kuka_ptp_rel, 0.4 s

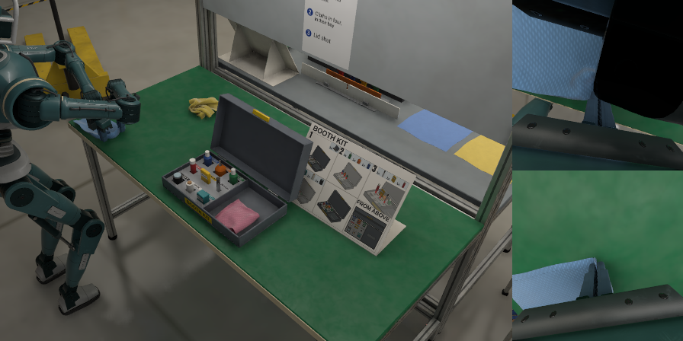R joints 74 27 -97 98 -102 77 65, 415 -70 814, -6 3 -100, 13 -99 -4, 3. L joints 78 -3 -106 96 -107 81 -69, 322 -82 815, 6 6 -100, 14 -99 -5, 3. Torso joints 392. Base. Camera -365 -1763 2094, 52 55 -65, 74 -68 1

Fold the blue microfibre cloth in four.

R: PTP_REL {A1 2.54, A2 -3.09, A3 -0.24, A4 -0.22, A5 0.63, A6 4.70, A7 3.02}
R: GRIP(3.9)
L: PTP_REL {A1 1.11, A2 4.50, A3 1.56, A4 6.25, A5 -1.36, A6 -2.02, A7 1.88}
L: GRIP(3.8)
